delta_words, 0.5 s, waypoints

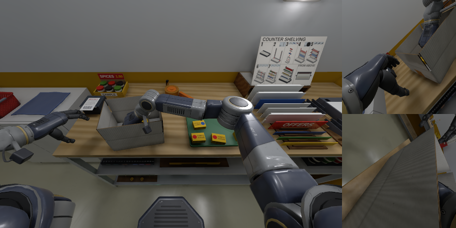R -178 502 345, 5 97 22, -98 8 -16, 86, tips 15 -3 124, 23 97 126, 6 97 125, -10 40 65, -22 39 57. L -379 388 271, 13 93 35, -32 38 -87, 84, tips 15 3 125, 21 -96 125, 4 -96 126, -13 -97 122, -28 -97 106. Base. Head 0 47. Camera 565, 0 74 67, 100 0 0

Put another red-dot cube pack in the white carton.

R right 16 up 141 near 3 tipaway 0 close 1t500500500i500500500m500500500r500500500l500500502 L right 0 tipaway 0 close 1t500500500i500501500m500500500r500500500l500500500 B500500500
